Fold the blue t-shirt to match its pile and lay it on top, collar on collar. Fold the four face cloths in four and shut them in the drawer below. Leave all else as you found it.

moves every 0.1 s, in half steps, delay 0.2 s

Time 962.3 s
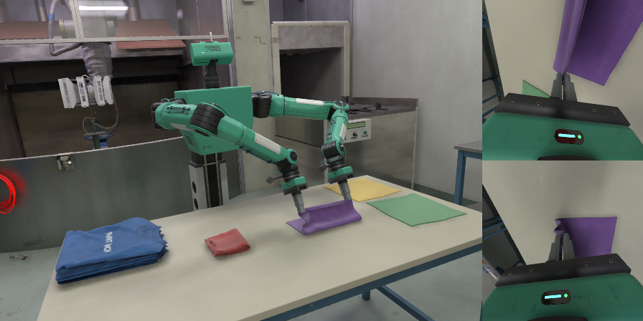C513 R549627546521587456463549579004e469529533 L601627570520588456464548580004e621547677

R481520533476500489500e520536516 L483520534478500490500
R481524533476500489500e519556518 L483524534478500490500
R481528533478500492500e520556520 L483526534478500490500
R484526530480500490500e521546523 L484526530480500490500
R485526529484500492500e516550521 L486526527482500491500
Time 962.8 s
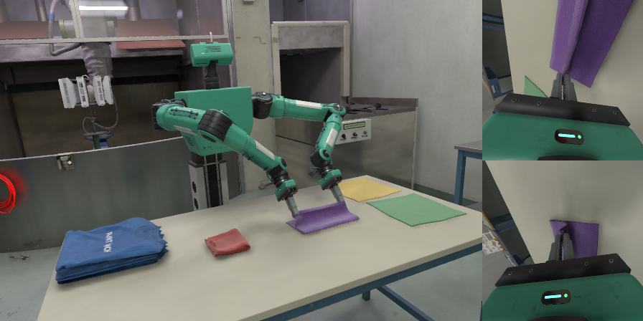C513 R545633555528574439469567567004e474539538 L597633579528574439469567568004e619552688

R488518521488500493500e504546512 L490518520488500493500
R491512514491500496500e499540508 L492512514491500495500
R493506506
hold
hold
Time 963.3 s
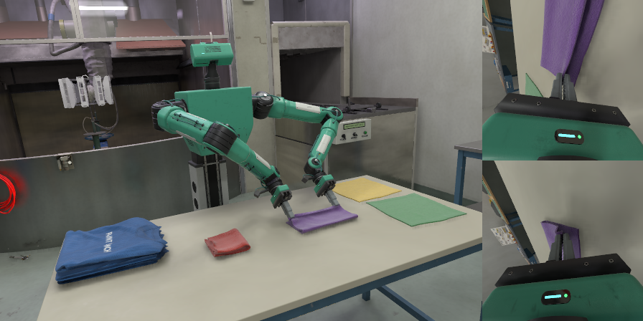C513 R542639560532565431473576559004e476549541 L595639585532565430473576559004e618556691

L497498501
R497498501498500499520 L497498501500498500520
hold
hold
R498498499
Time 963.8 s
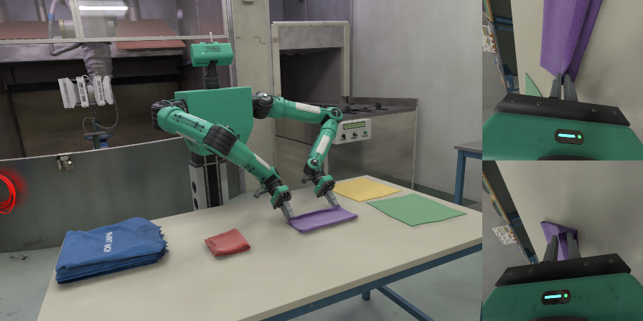C513 R542639560532564430473577558024e476549541 L595639585532565431473576559024e618556691

hold
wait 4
L500498500
hold
hold
hold
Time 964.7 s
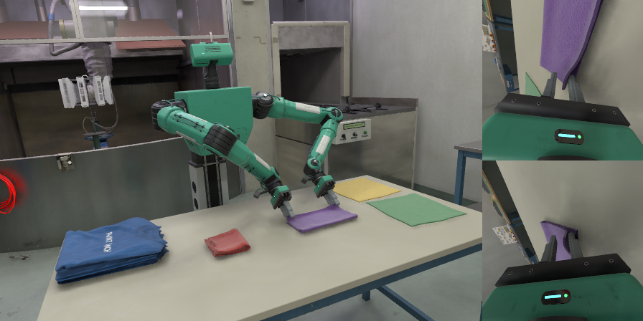C513 R542639560532564430473577558024e476549541 L595639584532565431473576559024e618556691

R494492511502500501500 L494494511
R488486519506500502500 L488486519504500501500
R484478530507500503500 L484476532507500503500
R480470535511500504500 L482468536513500505500
R485464529518500509500 L487466529520500510500
R492462516525502512500 L491462514525500512500
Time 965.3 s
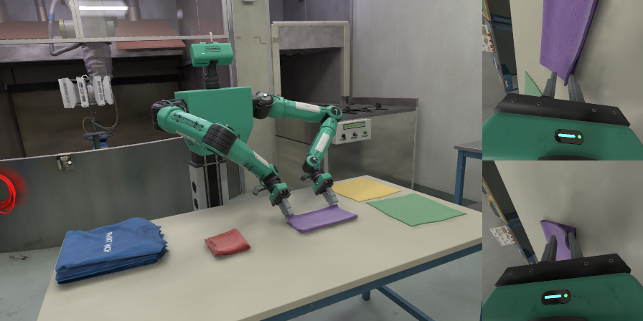C513 R540636565531568433471574561024e475547540 L593636589531568433472574562024e618552695

R495464509529502513500 L495462509527500512500
R493464506529500513500 L493464506529500513500
R495464507529500513500 L495466507529500513500
R496466505529500513500 L494466504529500513500
R498468499529500513500 L498468499529500513500
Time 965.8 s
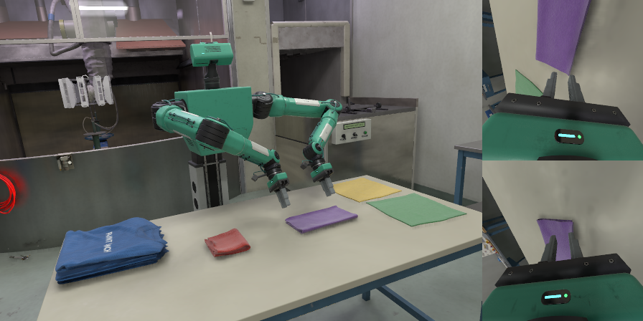C513 R538627569522585452464553577024e468540533 L591627593522585452464553577024e619545695

R501470492529500513500 L501468492529500513500
R506472483529500513500 L506470483529500513500e511490455
R511472476527500512500 L508472478529500513500
R510474474524500511500 L507474475525500512500
R508480478521500508500 L507480477522500510500
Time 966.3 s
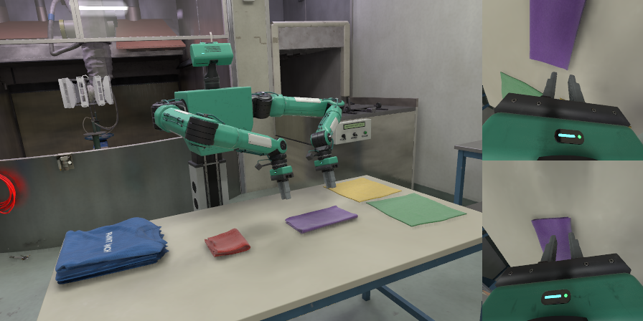C513 R539619567510597477459525588024e460537528 L592618591511597477459526588024e621542685

R506486483517500506500 L507484481515500506500
R504490489511500504500 L504488489509500504500
R500494494 L500494496506500502500
hold
L497498501
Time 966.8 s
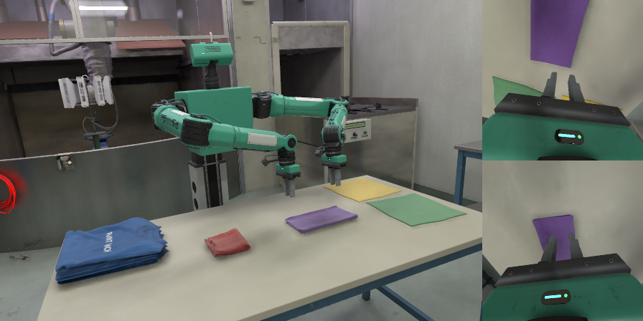C513 R542615561504600492458509590024e457538527 L594614586504600492458509590024e622542676

hold
hold
R496498500
B500501500
R496498500
R494498500 B500502500
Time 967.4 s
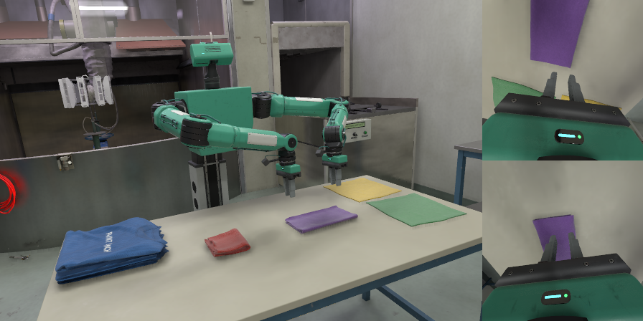C513 R542615561504600492458509590024e457538527 L594614586504600492458508590024e622542676

R492498499 B500503500
R492498499 B501503500
R492498499 B501503500
R491498496 B500504500
R490498498 B500505500
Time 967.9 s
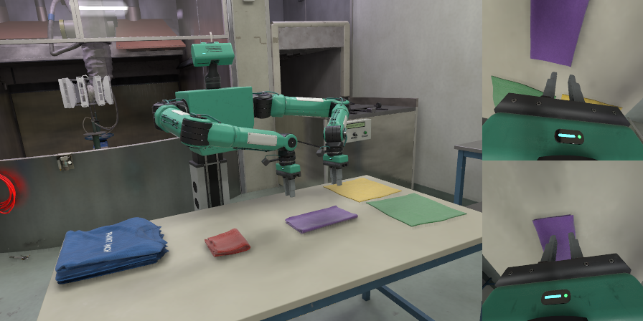C513 R542614561504600492458509590024e457537526 L596615586504600492458508590024e623542677

R489498500 B501505500
R488498498 B501505500
R487500495 B501506500
R484498496 B501506500
R484498498 B501507500
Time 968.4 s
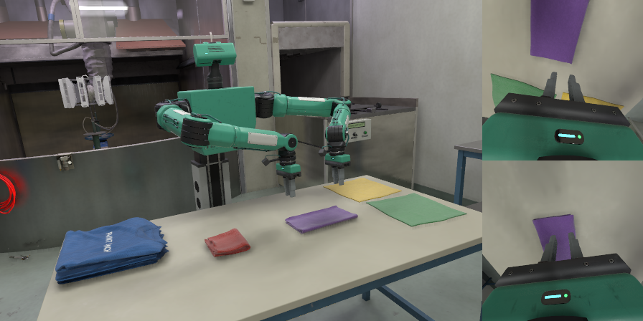C513 R542615561504600492458509590024e458537526 L598615587504600492458508590024e626542678

R484498496 B500507500
R484498496 B500508499
R482498496 B501508499
R481498495 B502509500
R481500495 B501509500
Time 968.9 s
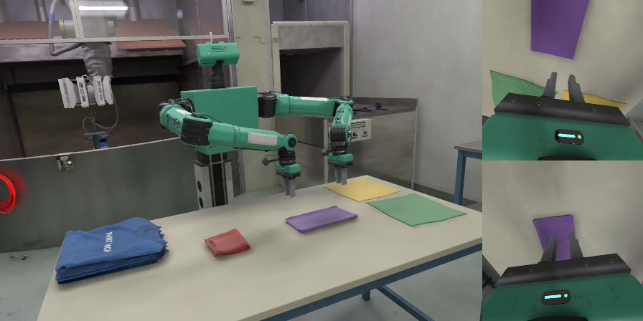C513 R542614561504600492458509590024e458537526 L602614589504600492458509591024e630542679

R481500495 B501510500
R478498496 B501510500
R477496493 B501511500
R477498493 B501511499
R477498493 B502511499
